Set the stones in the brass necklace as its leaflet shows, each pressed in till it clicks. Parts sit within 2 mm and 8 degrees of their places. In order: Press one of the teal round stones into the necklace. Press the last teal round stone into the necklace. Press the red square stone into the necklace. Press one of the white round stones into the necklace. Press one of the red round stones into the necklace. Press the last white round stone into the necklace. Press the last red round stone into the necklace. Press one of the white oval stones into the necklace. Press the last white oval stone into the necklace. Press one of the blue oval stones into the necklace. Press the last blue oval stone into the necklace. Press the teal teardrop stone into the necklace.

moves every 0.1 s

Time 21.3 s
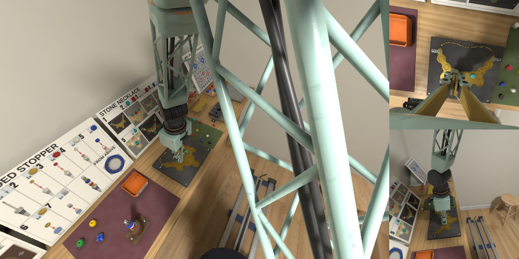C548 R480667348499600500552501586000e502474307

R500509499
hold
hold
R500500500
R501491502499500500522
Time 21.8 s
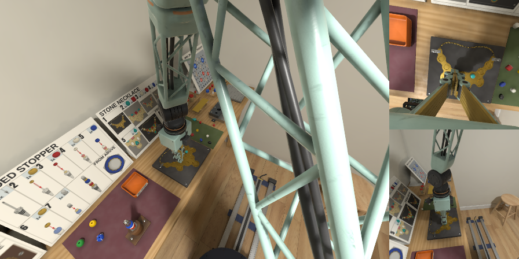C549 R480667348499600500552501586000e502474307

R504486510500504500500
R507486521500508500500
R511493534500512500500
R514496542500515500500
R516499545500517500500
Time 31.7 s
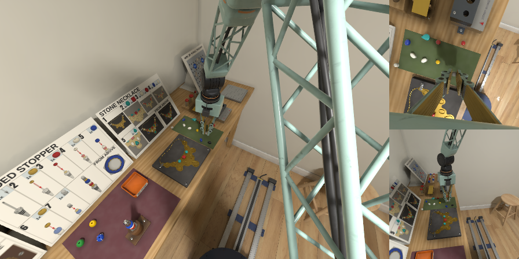C549 R516663392499600502593501464015e529481325

R463492483
R459498482
R459499482
R459501482
R461503482
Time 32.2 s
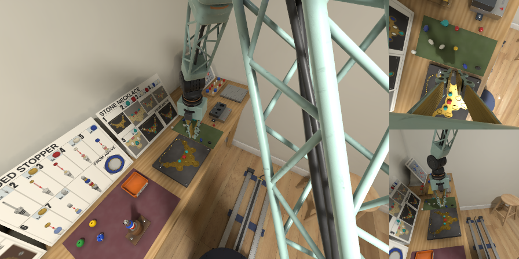C549 R496661383501600502593500464015e516479319

R469506485
R478510490
R489508495
hold
hold
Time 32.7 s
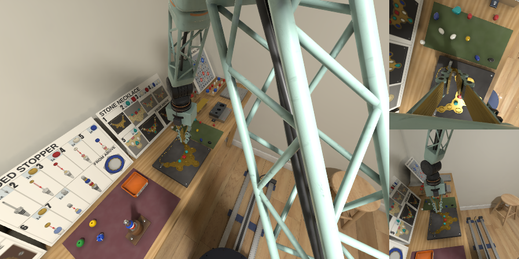C549 R486664378500600501593500464015e509480318

R500500501
R500501500
R500505500
R500509500
R500510501
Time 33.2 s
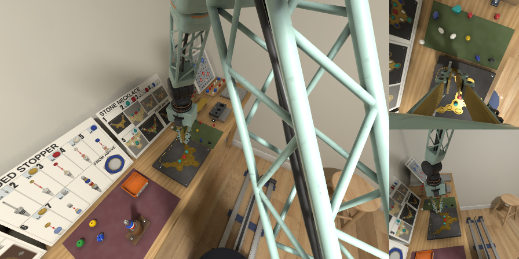C549 R486666378500600501593501464015e509481319

R500508500
R500506500
R500505500
R500506500
R500507500
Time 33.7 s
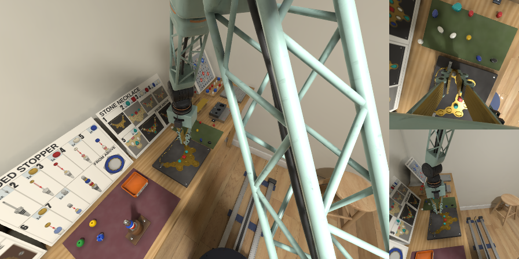C548 R486668378500600501593501464015e508483321

R500508500
hold
hold
R500504500
R500501500500500500510
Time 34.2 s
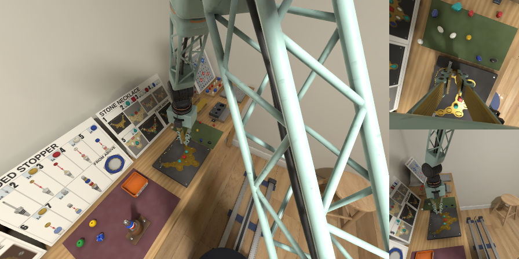C548 R486668378500600501593501464015e508483321

R500500500500500500506
hold
hold
hold
hold
hold
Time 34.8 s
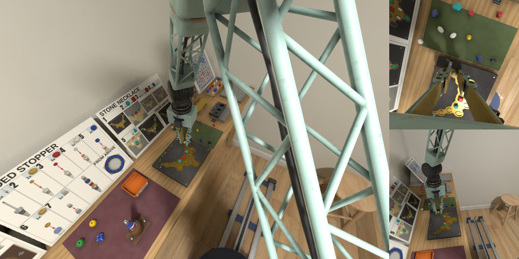C548 R486668378500600501593501464024e508483320

hold
hold
hold
R500499500
R500493500
R501486501500500500505
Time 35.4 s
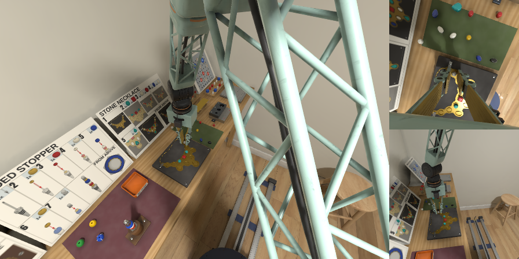C549 R486667378500600501593501464021e509482320

R505484509
R510488520
R517493531
R521496538
R523499542
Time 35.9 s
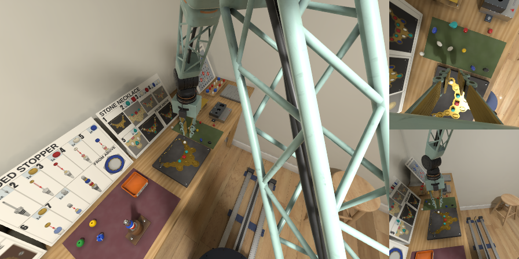C548 R492661390500600500593501464026e514482322

R523500543501500500500
R523500542
R523501542
R522502542
R522503541
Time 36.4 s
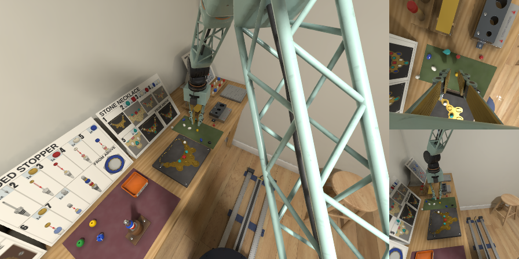C549 R504662412499600500593501464026e523491333

R518507533
R513511523
R506508512
hold
hold
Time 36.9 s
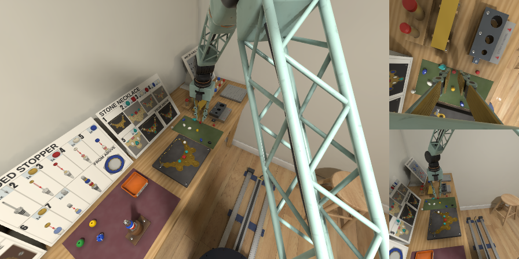C549 R509665422499600500593501464026e526498339

hold
R500512500
R500521499
R500523499
R499513499
